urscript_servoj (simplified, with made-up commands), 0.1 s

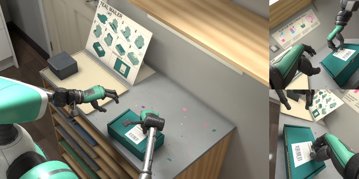R joints 51 24 -46 84 60 -62 -14, 565 -17 902, 2 11 -99, 60 79 10, 15, tips 14 32 124, 21 62 125, 4 62 126, -13 63 122, -28 65 109. L joints 41 67 -59 131 -1 -41 75, 497 130 977, 52 -23 -82, -79 23 -56, 52, tips 15 -13 125, 24 -80 126, 7 -80 125, -10 -40 66, -21 -39 59. Torso joints 285. Base. Camera -95 -719 2083, 47 54 -70, 76 -65 1
right: servoj([0.8853, 0.4143, -0.8068, 1.4690, 1.0456, -1.0849, -0.2483])
right: rq_move(215)
right: set_thumb([0.014, 0.032, 0.124])
right: set_index([0.021, 0.062, 0.125])
right: set_middle([0.004, 0.062, 0.126])
right: set_ring([-0.013, 0.063, 0.122])
right: set_little([-0.028, 0.065, 0.109])
left: servoj([0.7223, 1.1705, -1.0292, 2.2856, -0.0128, -0.7230, 1.3123])
left: rq_move(116)
left: set_thumb([0.015, -0.013, 0.125])
left: set_index([0.024, -0.080, 0.126])
left: set_middle([0.007, -0.080, 0.125])
left: set_ring([-0.010, -0.040, 0.066])
left: set_little([-0.021, -0.039, 0.059])
set_torso([0.285])
set_base([0.000, 0.000, 0.0000])

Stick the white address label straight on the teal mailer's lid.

right: servoj([0.8802, 0.4078, -0.8097, 1.4498, 1.0475, -1.0742, -0.2626])
left: servoj([0.9217, 1.2861, -1.0948, 2.2268, 0.4807, -0.6118, 0.9579])
left: set_thumb([0.015, -0.013, 0.124])
left: set_index([0.024, -0.081, 0.126])
left: set_ring([-0.010, -0.041, 0.066])
set_base([0.000, 0.000, -0.0004])
